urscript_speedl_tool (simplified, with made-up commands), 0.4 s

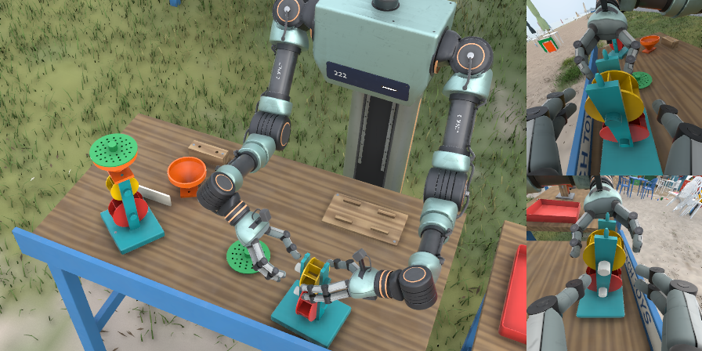R 40 1207 875, 69 49 -53, -53 -17 -83, 62, tips 0 -41 146, 12 37 147, -12 37 147. L 118 1216 843, -82 41 39, 52 26 82, 108, tips 0 63 145, 12 -61 147, -12 -62 147. Base. Camera 2153, -1 72 69, 100 1 0

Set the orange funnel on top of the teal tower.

right: speedl(in_tool([0.021, -0.079, -0.059, 0.00, 0.00, 0.00]), a=5)
right: rq_move(0)
right: set_thumb([0.000, -0.058, 0.002])
right: set_index([0.000, 0.055, 0.003])
right: set_middle([0.000, 0.055, 0.003])
left: speedl(in_tool([0.002, 0.002, -0.086, 0.00, 0.00, 0.00]), a=5)
left: rq_move(33)
left: set_thumb([0.000, 0.000, 0.000])
left: set_index([0.000, 0.000, 0.000])
left: set_middle([0.000, 0.000, 0.000])
set_base([0.000, 0.000, 0.000])
